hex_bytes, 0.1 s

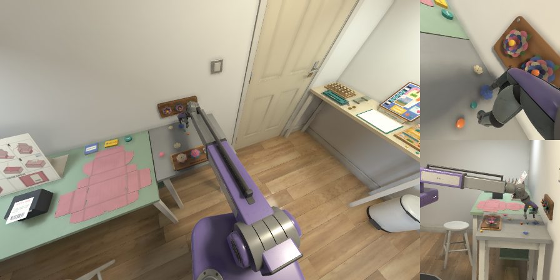R -201 757 776, 1 100 -1, -79 1 62, 31, tips 15 13 122, 15 82 123, 6 36 86, -9 31 78, -18 32 70. Base. Camera 816, 0 77 64, 100 0 0

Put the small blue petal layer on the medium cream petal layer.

80587E8588018028C3ABB800800800800800800800800800800800800800800800800800800
